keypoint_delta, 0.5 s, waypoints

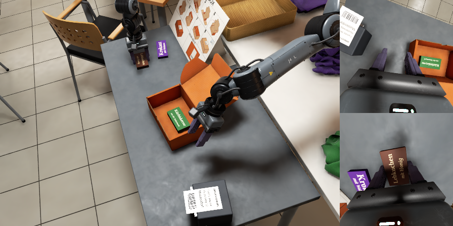R -260 1037 1147, 2 100 -10, -98 0 -22, 58. L -13 907 594, -46 87 -20, -41 0 91, 50. Base. Camera 1052, -9 79 61, 99 11 0

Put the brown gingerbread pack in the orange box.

R501481500494500499503500502 L500500500 B500500500
